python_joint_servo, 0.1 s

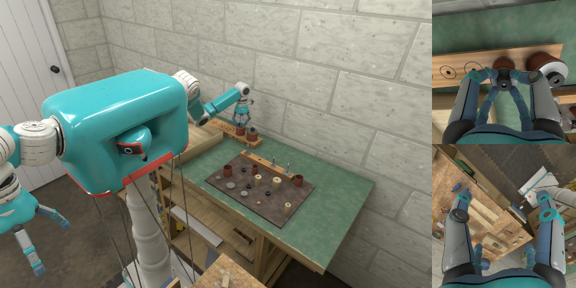R joints 85 105 -59 127 115 -101 -43, 298 -379 454, 1 -9 -100, 2 100 -9, 126, tips 0 -73 123, 72 0 123, 0 72 123, -72 0 123. L joints -22 29 76 90 30 -110 148, -14 741 103, 1 1 -100, 78 63 1, 31, tips 0 23 123, 23 0 123, 0 -22 123, -22 0 123. Torso joints 626. Base. Camera 775 -360 901, -55 61 -58, 75 66 -1
right.servo_j([1.479, 1.826, -1.031, 2.224, 2.014, -1.758, -0.757])
right.gripper.move(0.126)
right.move_thumb(0.000, -0.073, 0.123)
right.move_index(0.072, 0.000, 0.123)
right.move_middle(0.000, 0.072, 0.123)
right.move_ring(-0.072, 0.000, 0.123)
left.servo_j([-0.379, 0.506, 1.323, 1.564, 0.518, -1.918, 2.578])
left.gripper.move(0.031)
left.move_thumb(0.000, 0.023, 0.123)
left.move_index(0.023, 0.000, 0.123)
left.move_middle(0.000, -0.022, 0.123)
left.move_ring(-0.022, 0.000, 0.123)
torso.move(0.626)
base.move(0.000, 0.000, 0.000)

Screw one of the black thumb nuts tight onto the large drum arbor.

right.servo_j([1.478, 1.826, -1.031, 2.224, 2.013, -1.757, -0.758])
left.servo_j([-0.380, 0.507, 1.322, 1.563, 0.519, -1.917, 2.575])
left.gripper.move(0.030)
left.move_thumb(0.000, 0.020, 0.124)
left.move_index(0.020, 0.000, 0.123)
left.move_middle(0.000, -0.020, 0.123)
left.move_ring(-0.020, 0.000, 0.123)
